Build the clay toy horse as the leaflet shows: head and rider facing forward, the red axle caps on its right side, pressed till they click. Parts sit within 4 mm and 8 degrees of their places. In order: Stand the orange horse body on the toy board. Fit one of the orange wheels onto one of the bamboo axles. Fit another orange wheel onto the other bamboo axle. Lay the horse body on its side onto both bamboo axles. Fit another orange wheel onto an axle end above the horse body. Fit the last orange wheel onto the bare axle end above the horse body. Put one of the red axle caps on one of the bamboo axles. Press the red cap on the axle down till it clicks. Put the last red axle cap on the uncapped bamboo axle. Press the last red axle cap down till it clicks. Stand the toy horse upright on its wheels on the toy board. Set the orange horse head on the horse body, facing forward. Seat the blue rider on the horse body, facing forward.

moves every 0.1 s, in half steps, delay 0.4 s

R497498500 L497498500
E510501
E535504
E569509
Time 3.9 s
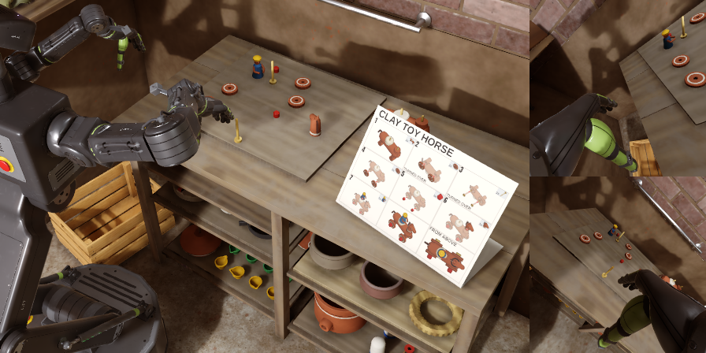C544 R451788602500600499548501588096t515488623i521606624m504606625r487607622l472604602e444715508 L383795703499600500452499412096t515512623i521394624m504394625r487393622l472396602e305783672

E599513
E616515
E616515
L497498499 E597512
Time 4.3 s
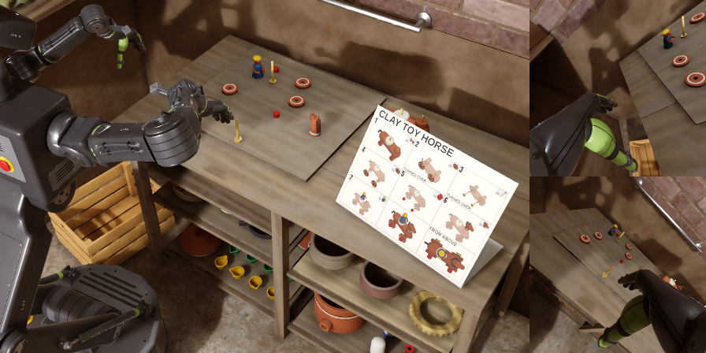C544 R451788602500600499548501588096t515488623i521606624m504606625r487607622l472604602e445715509 L383795703499600500452499412096t515512623i521394624m504394625r487393622l472396602e305783672

E563508
hold
hold
hold
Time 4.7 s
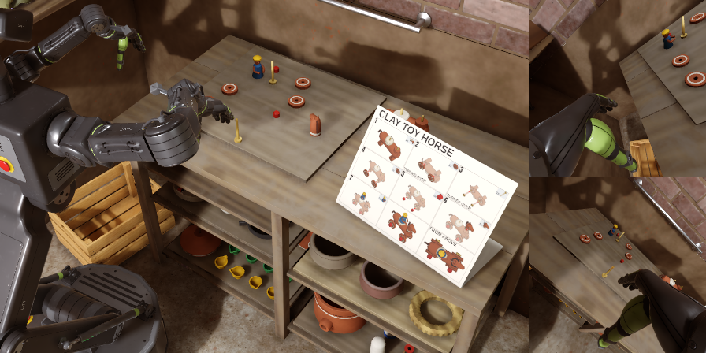C544 R451788602500600499548501588096t515488623i521606624m504606625r487607622l472604602e445715509 L383795703499600500452499412096t515512623i521394624m504394625r487393622l472396602e305783672

hold
hold
hold
hold
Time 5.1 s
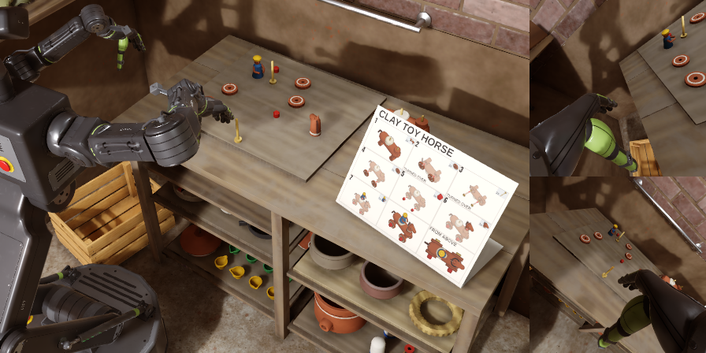C544 R451788602500600499548501588096t515488623i521606624m504606625r487607622l472604602e445715509 L383795703499600500452499412096t515512623i521394624m504394625r487393622l472396602e305783672

B502496496
B506488489
B510478480
B515468471
B519459463
B521452456
B523447451
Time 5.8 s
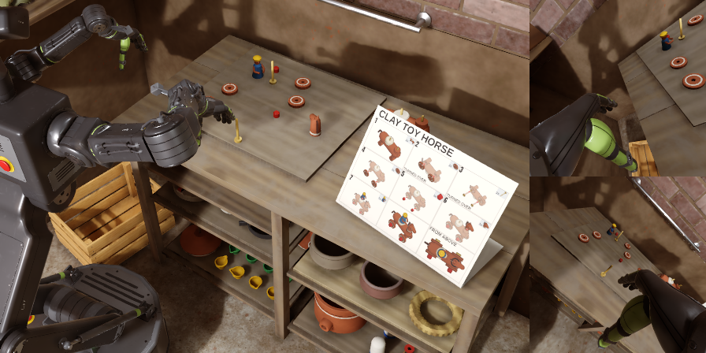C544 R453788600500600499549501587096t515488623i521606624m504606625r487607622l472604602e446715507 L386795702500600499451499413096t515512623i521394624m504394625r487393622l472396602e309783672

B525443448
B526440446
B526439445
B525441447
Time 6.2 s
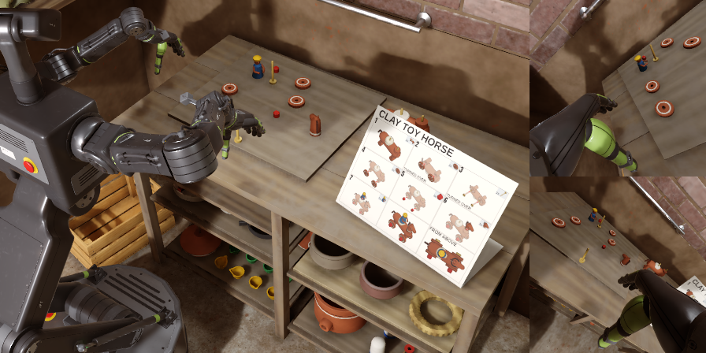C544 R476788585500600499559501581096t515488623i521606624m504606625r487607622l472604602e458715493 L420795694499600499442499419096t515512623i521394624m504394625r487393622l472396602e339783672

B524445449
B522450454
B519456459
B516464467
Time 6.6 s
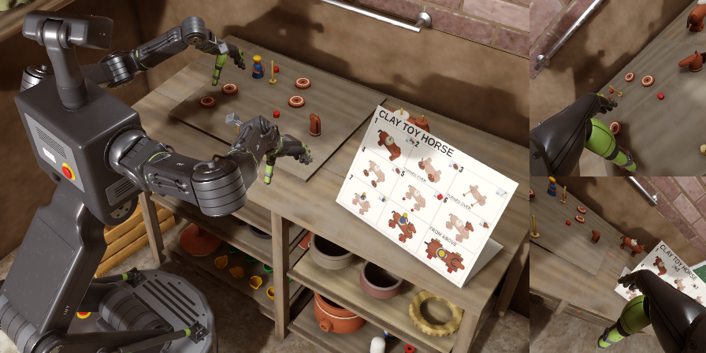C544 R505789558499600499571501570096t515488623i521606624m504606625r487607622l472604602e472715470 L468796674499600500429499429096t515512623i521394624m504394625r487393622l472396602e385783666

B512473475
B508482484
R495496503 B504493493
hold
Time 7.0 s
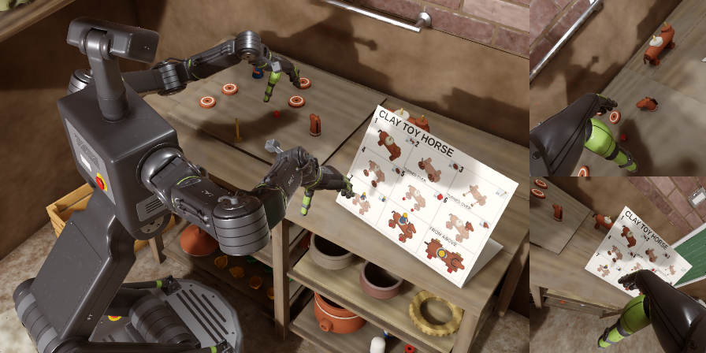C544 R527788530499600499580501559096t515488623i521606624m504606625r487607622l472604602e481715448 L507795650499600500420499440096t515512623i521394624m504394625r487393622l472396602e423783655

B500500500
B501498499
B502496497
B502495496
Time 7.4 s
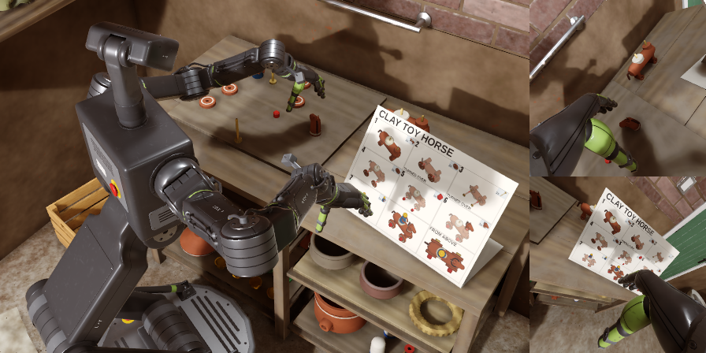C544 R534789519499600500583501555096t515488623i521606624m504606625r487607622l472604602e484715440 L520795640499600500417499445096t515512623i521394624m504394625r487393622l472396602e436783650

B502495495
B503495495
B503494494
B503493494
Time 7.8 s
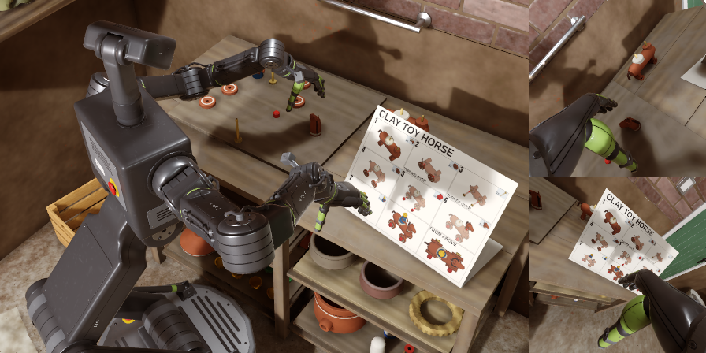C544 R534788518499600499584501555096t515488623i521606624m504606625r487607622l472604602e484715439 L521795640499600500416499445096t515512623i521394624m504394625r487393622l472396602e438783649

B504492493
B504492492
B504492492
B504491492
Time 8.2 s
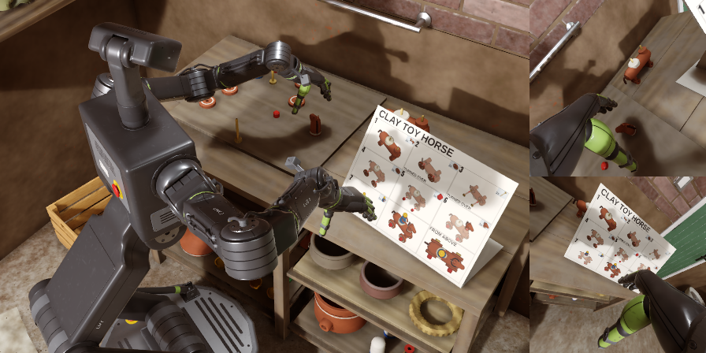C544 R536788515499600499585501553096t515488623i521606624m504606625r487607622l472604602e485715436 L525795636499600500416499446096t515512623i521394624m504394625r487393622l472396602e442783647

B504490492
B505491491
B505491491
B505490491
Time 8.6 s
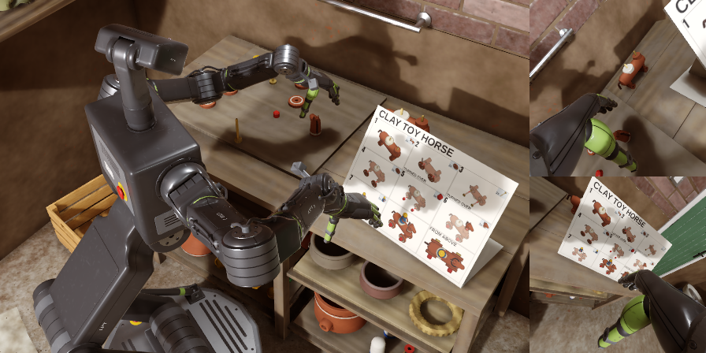C544 R539789510499600499586501551096t515488623i521606624m504606625r487607622l472604602e485715433 L530795631499600500414499448096t515512623i521394624m504394625r487393622l472396602e447783644

B504490491
B504491491
B504491492
B504491492
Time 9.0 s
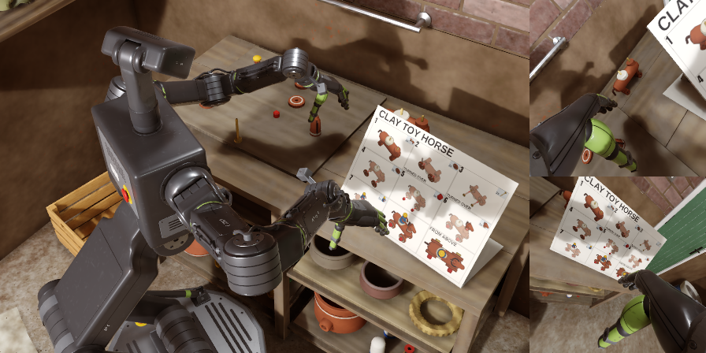C544 R542788504499600499587501549096t515488623i521606624m504606625r487607622l472604602e486715429 L537795626499600500413499451096t515512623i521394624m504394625r487393622l472396602e454783641

B504492493
B504493493
B504493493
B503493494
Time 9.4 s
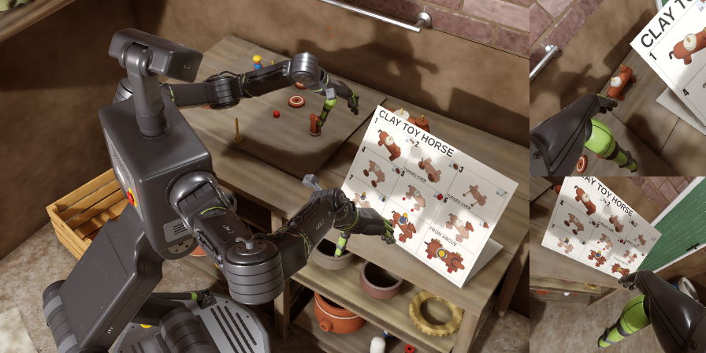C544 R544788498499600499588501547096t515488623i521606624m504606625r487607622l472604602e487715424 L543795620499600500412499453096t515512623i521394624m504394625r487393622l472396602e461783638

B503494495
B502495496
B502496496
B501497497
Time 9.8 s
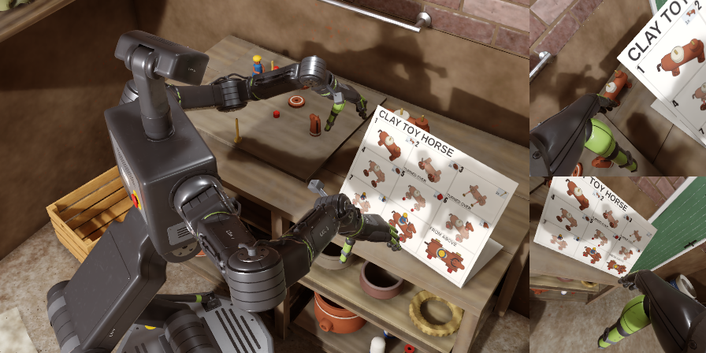C544 R547788494499600499589501545096t515488623i521606624m504606625r487607622l472604602e488715421 L548795615499600500411499455096t515512623i521394624m504394625r487393622l472396602e466783635

B501498498
hold
hold
B500499499
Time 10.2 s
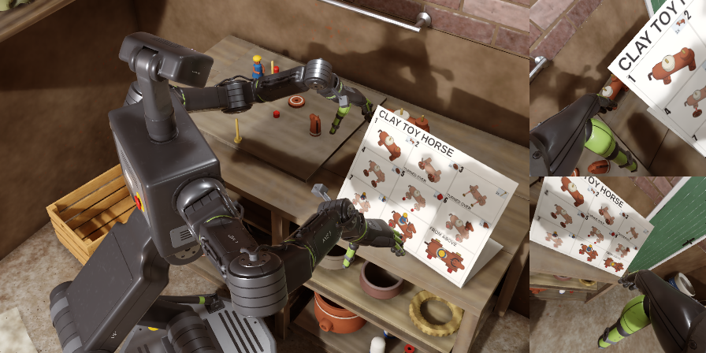C544 R548788490499600500590501544096t515488623i521606624m504606625r487607622l472604602e488715418 L551795612499600500410499456096t515512623i521394624m504394625r487393622l472396602e469783632

hold
B501498498
B502497497
B502497497
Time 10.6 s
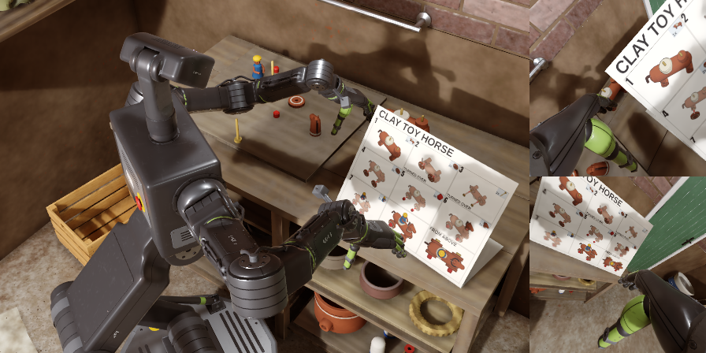C544 R548788489499600499590501543096t515488623i521606624m504606625r487607622l472604602e488715418 L551795611499600500410499457096t515512623i521394624m504394625r487393622l472396602e470783632

B502497497
B502496496
B502495496
B502495496
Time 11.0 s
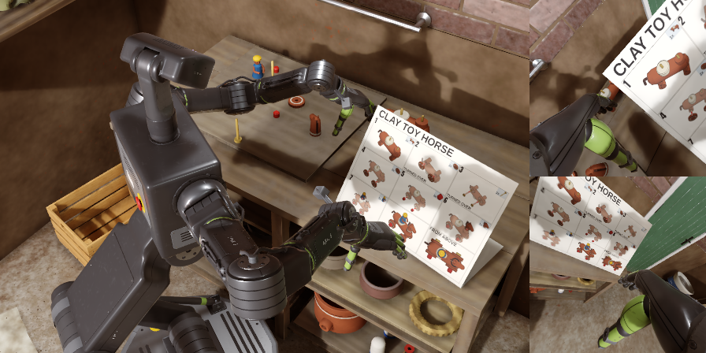C544 R549788488499600499590501543096t515488623i521606624m504606625r487607622l472604602e488715417 L553795610499600500410499457096t515512623i521394624m504394625r487393622l472396602e472783631

B502496496
B502496496
B502496496
B502496496
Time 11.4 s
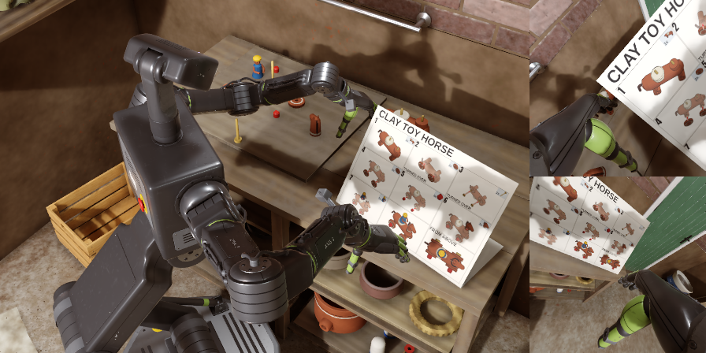C544 R550788486499600499591501542096t515488623i521606624m504606625r487607622l472604602e489715415 L555795608499600500409499458096t515512623i521394624m504394625r487393622l472396602e474783629

B502497497
B501497498
B501498498
hold
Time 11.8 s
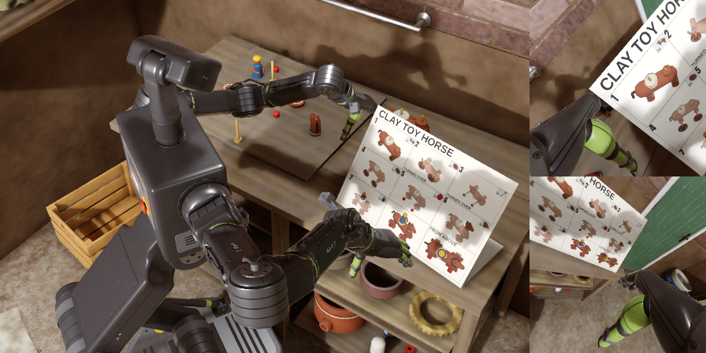C544 R551788483499600499591501541096t515488623i521606624m504606625r487607622l472604602e489715413 L558795605499600500409499459096t515512623i521394624m504394625r487393622l472396602e477783628

hold
B501499499
B501498498
B502497497
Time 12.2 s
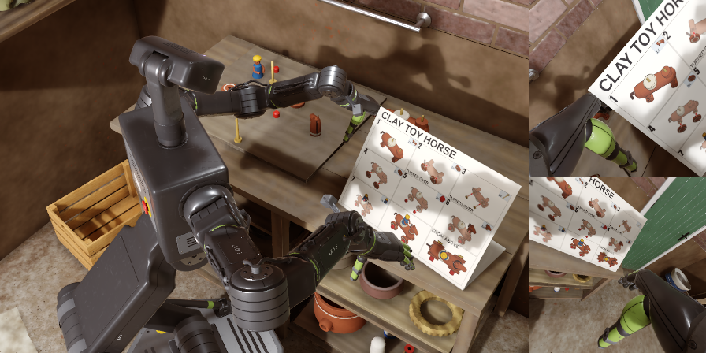C544 R552788481499600500592501540096t515488623i521606624m504606625r487607622l472604602e489715411 L559795603499600500408499460096t515512623i521394624m504394625r487393622l472396602e479783626

B503496496
B505495494
B505494493
B506493493
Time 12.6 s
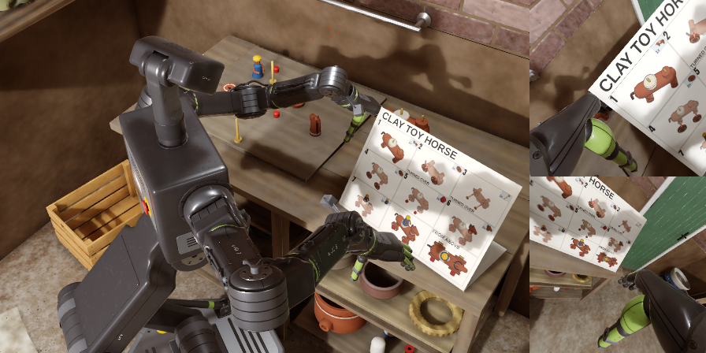C544 R552788481499600499592501539096t515488623i521606624m504606625r487607622l472604602e489715411 L560795602499600500408499460096t515512623i521394624m504394625r487393622l472396602e480783626

B506492493
B506492492
B506492491
B506492492
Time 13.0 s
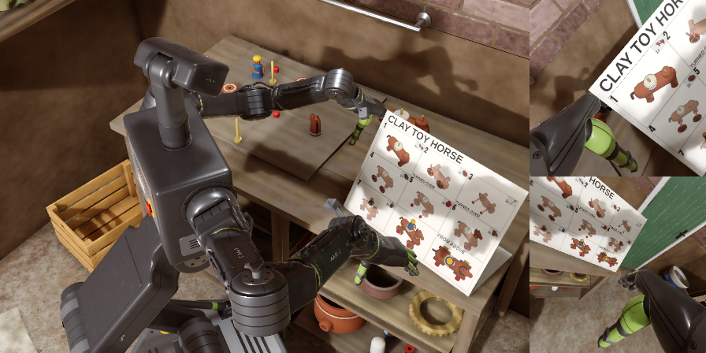C544 R554788477499600499593501538096t515488623i521606624m504606625r487607622l472604602e490715409 L564795599499600500408499462096t515512623i521394624m504394625r487393622l472396602e484783624

B506493492
B506494493
B505494494
B504495495
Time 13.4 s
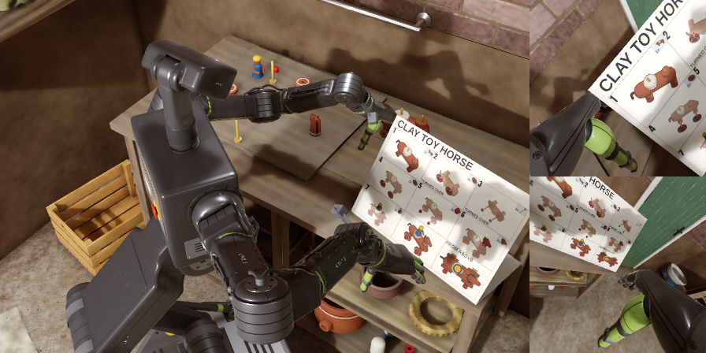C544 R557788472499600500593501536096t515488623i521606624m504606625r487607622l472604602e491715406 L570795593499600500407499464096t515512623i521394624m504394625r487393622l472396602e490783621

B503496495
B503497496
hold
B501499499
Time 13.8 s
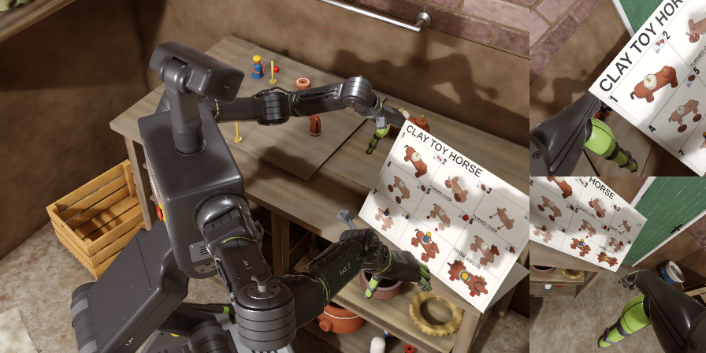C544 R559788468499600500594501534096t515488623i521606624m504606625r487607622l472604602e492715403 L574795589499600500406499466096t515512623i521394624m504394625r487393622l472396602e496783618

B501498499
B503497497
B504495494
B505493493
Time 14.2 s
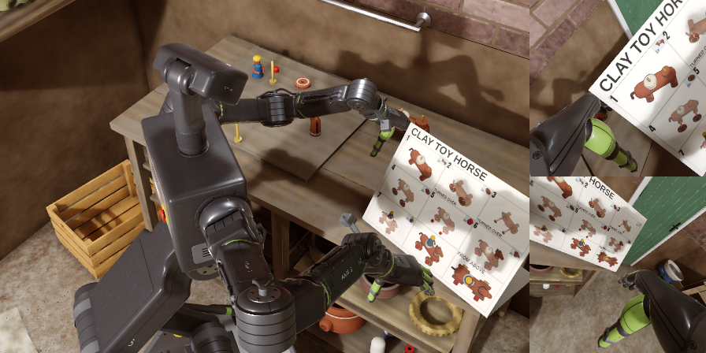C544 R560788466499600500595501533096t515488623i521606624m504606625r487607622l472604602e492715401 L577795586499600500406499467096t515512623i521394624m504394625r487393622l472396602e498783616

B506493493
B506493493
B505494493
B503496495
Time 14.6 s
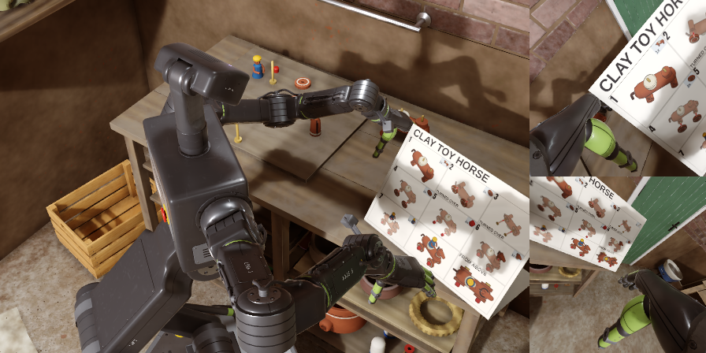C544 R560788464499600499595501532096t515488623i521606624m504606625r487607622l472604602e492715400 L579795585499600500405499468096t515512623i521394624m504394625r487393622l472396602e501783615

hold
hold
hold
hold
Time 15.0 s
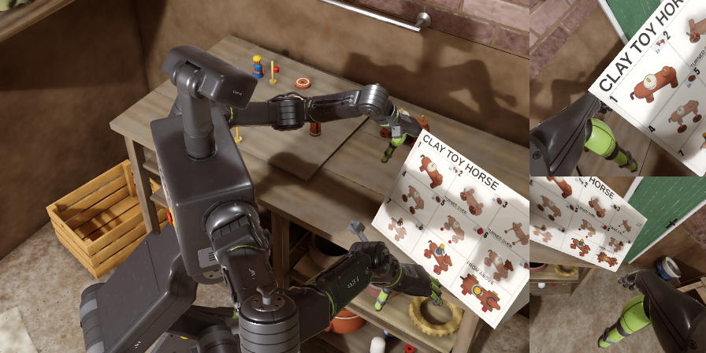C544 R563789459499600500596501530096t515488623i521606624m504606625r487607622l472604602e493715397 L584795579499600500405499470096t515512623i521394624m504394625r487393622l472396602e506783612

hold
L493494507t500495501i500505501m500506500r500506500l500504502
L487490515t500489501i500512501m500512500r500512500l500509505
L482482525497498500500t500488501i500514501m500512500r500512500l500508504
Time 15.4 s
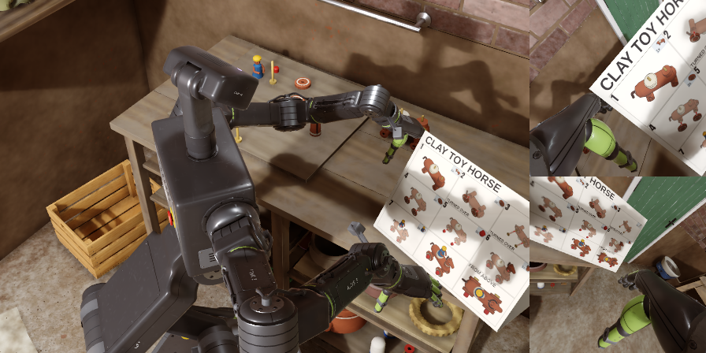C544 R563788459499600500596501529096t515488623i521606624m504606625r487607622l472604602e493715397 L584795579499600500404499471096t515512623i521394624m504394625r487393622l472396602e507783611

L481476529493496501500t500487500i500512500m500512500r500512500l500506503
L488470525487492504500t500488500i500511500m500512500r500512500l501508503
L498466518481488504500t500488500i500511500m500512500r500512500l501508503
L507464513474486505500t500488500i500511500m500512500r500512500l501510502
